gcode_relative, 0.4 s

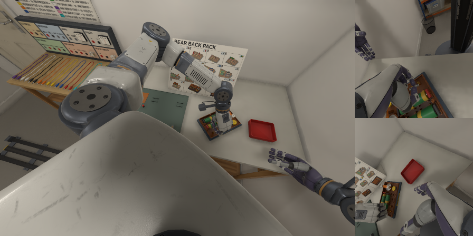R 444 -136 146, -18 89 -41, 79 -11 -60, 96, tips 15 -12 123, 21 106 124, 4 106 125, -13 107 122, -28 104 102. L 418 107 56, 6 20 -98, 30 93 20, 0, tips 18 -37 106, 20 -53 107, 6 -45 63, -10 -43 56, -22 -42 51. Base. Head 47 60. Camera 95 48 631, 33 36 -87, 74 -68 0

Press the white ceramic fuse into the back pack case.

T2 G91 G1 X3.4 Y-10.6 Z-21.3 A-0.1 B0.0 C0.8 S0.0
